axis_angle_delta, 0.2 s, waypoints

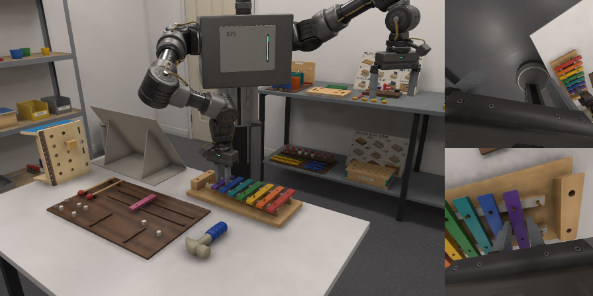R 336 -135 62, 0 0 -100, -70 -72 0, 30. L 536 353 401, 0 0 -100, 0 -100 0, 110. Base. Camera 1507 -284 643, -93 12 -36, 14 99 -3

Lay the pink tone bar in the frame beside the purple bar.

right position: 0.0 0.0 1.4; gripper: 3.8
left position: 0.0 0.0 0.0
base: 0.0 0.0 0.0
